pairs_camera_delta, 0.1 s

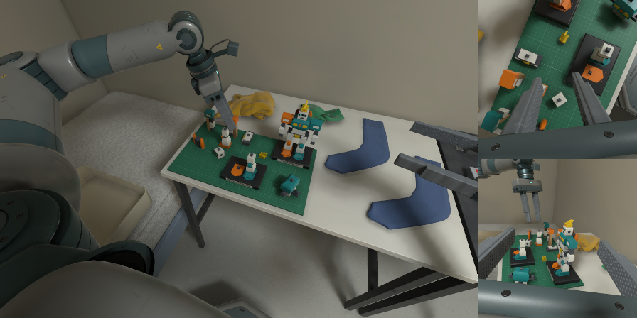R 359 -34 448, -76 -44 49, 65 -54 53, 128. L -27 -118 652, 33 59 73, 16 73 -66, 45. Camera 573, 0 -66 -75

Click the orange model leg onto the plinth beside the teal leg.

R: position x=+0 y=+0 z=+0 rotation rx=+0.1 ry=+0.0 rz=+0.0 | L: position x=-23 y=-19 z=+29 rotation rx=+0.5 ry=+15.5 rz=+13.6
